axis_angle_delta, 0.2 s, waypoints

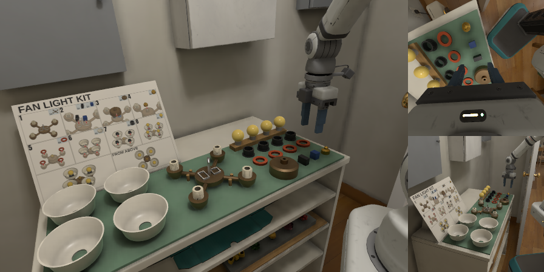R 291 -327 136, 0 1 -100, -71 70 0, 53. Base. Camera 216 379 429, 49 -76 -43, -85 -52 -7

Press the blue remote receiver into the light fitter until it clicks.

position: -1.8 -2.8 -4.2; rotation: -0.06 -0.01 1.00 12.5; gripper: 3.5
base: 0.0 0.0 0.0
